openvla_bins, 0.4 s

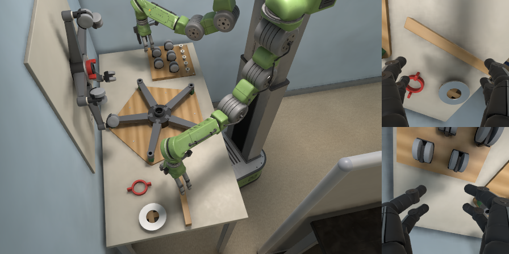R -256 -466 1651, -1 57 82, 47 73 -50, 61, tips 19 -38 146, 18 39 146, -18 39 146, -18 -38 146. L -67 218 1247, -1 57 82, 65 63 -43, 126, tips 19 72 147, 18 -72 146, -18 -72 146, -18 72 147. Base. Camera 1259, 1 -57 -82

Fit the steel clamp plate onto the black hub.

128 129 127 128 128 128 122 128 128 128 128 128 128 128 128 128 128 128 128 128 130 128 129 128 128 255 128 128 128 128 128 128 128 128 128 128 128 128 164 208 107
